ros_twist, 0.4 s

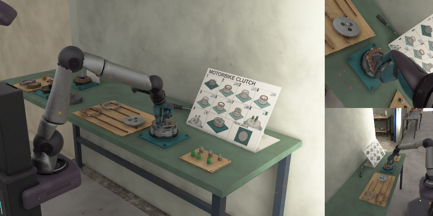R 532 -144 79, -8 -3 -100, 92 37 -9, 9, tips 15 33 125, 24 57 126, 6 57 125, -10 43 56, -22 42 51. Base. Camera -635 -1314 787, 66 66 -36, 70 -71 0

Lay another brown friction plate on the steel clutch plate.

twist: {linear: {x: -0.001, y: 0.001, z: -0.022}, angular: {x: -0.01, y: 0.02, z: 0.01}}
gripper: {position: 0.000}
thumb: {thumb_x: 0.000, thumb_y: 0.000, thumb_z: 0.000}
index: {index_x: 0.000, index_y: 0.000, index_z: 0.000}
middle: {middle_x: 0.000, middle_y: 0.000, middle_z: 0.000}
ring: {ring_x: 0.000, ring_y: 0.000, ring_z: 0.000}
little: {little_x: 0.000, little_y: 0.000, little_z: 0.000}
cmd_vel: {linear: {x: 0.000, y: 0.000}, angular: {z: 0.000}}
